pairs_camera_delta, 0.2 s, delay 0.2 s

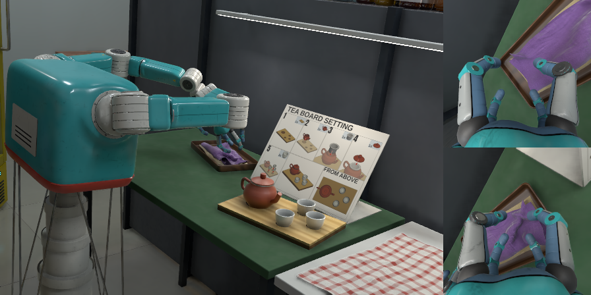R 48 -9 1862, 43 76 48, -77 59 -25, 48, tips 0 -31 123, 31 0 123, 0 31 123, -31 0 123. L -24 -81 2016, 41 79 46, 39 31 -87, 72, tips 0 43 123, 43 0 123, 0 -43 123, -43 0 123. Base. Camera 628, 9 -95 -30

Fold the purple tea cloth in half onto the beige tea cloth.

R: position x=-4 y=-5 z=-2 rotation rx=-7.2 ry=-15.2 rz=-0.6 grip=+1 thumb thumb_x=+0 thumb_y=-1 thumb_z=+0 index index_x=+0 index_y=+0 index_z=+1 middle middle_x=+0 middle_y=+0 middle_z=+0 ring ring_x=+0 ring_y=+0 ring_z=-1 | L: position x=-80 y=-39 z=-29 rotation rx=-4.7 ry=-3.7 rz=+10.4 grip=+1 thumb thumb_x=+0 thumb_y=+0 thumb_z=+0 index index_x=+1 index_y=+0 index_z=+1 middle middle_x=+0 middle_y=-1 middle_z=+0 ring ring_x=+0 ring_y=+0 ring_z=+1 | base forward=+0 left=+0 turn_left=+0.0
